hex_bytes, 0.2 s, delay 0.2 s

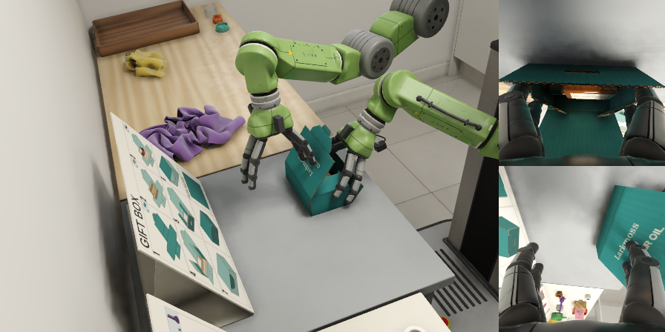R -14 651 778, 7 97 -23, 89 4 46, 126, tips 19 -74 147, 18 74 147, -18 75 146, -18 -74 147. L 99 735 835, -63 75 -19, 31 2 -95, 126, tips 19 79 144, 18 -77 144, -18 -70 148, -18 75 145. Base. Camera 769, -7 63 77, 99 12 0

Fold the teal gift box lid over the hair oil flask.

8007F07FA80080080000E80080080080080080080080080080080080081480A8297E18248140008028807D480074E7CB8007147CD8008C47C7800800800
